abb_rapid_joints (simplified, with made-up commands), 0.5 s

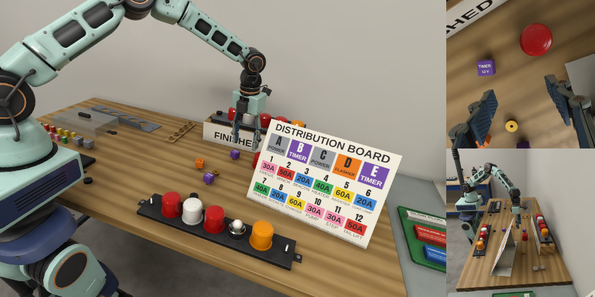R joints 27 52 -24 72 26 57 -42, 517 -408 122, 9 -2 -100, -24 -97 0, 70. Torso joints 435. Base. Camera -302 -611 558, 82 29 -49, 37 -93 8
MoveAbsJ [27.1,52.3,-24.5,71.7,26.3,56.8,-42.0], v10, fine, tool0;
g_MoveTo 69.5;
Set_torso [435.4];
Set_base [0.0,0.0,0.0];

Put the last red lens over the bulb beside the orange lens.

MoveAbsJ [30.9,65.4,-25.7,51.0,29.0,61.7,-27.8], v200, fine, tool0;
Set_base [0.0,-0.1,0.0];
